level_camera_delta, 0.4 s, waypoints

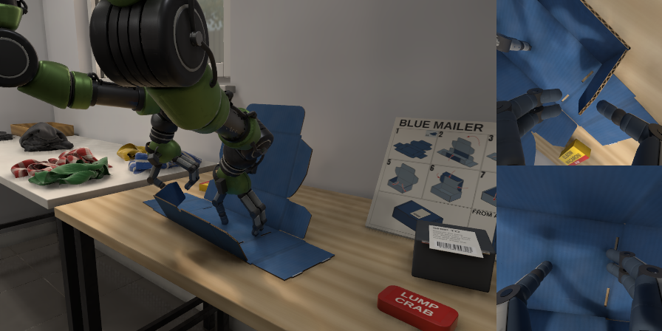R -16 309 789, 17 97 18, 81 -3 -59, 80, tips 0 -49 146, 12 47 147, -12 48 147. L -180 265 908, 34 94 3, -92 33 23, 45, tips 0 32 129, 12 -30 131, -12 -31 130. Base. Camera 330, 0 21 98, 100 -1 0

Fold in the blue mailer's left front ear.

R502513495499499499519t500496500i500500500m500529496 L489464504496466497501t500501500i500500500m500500500 B500500500
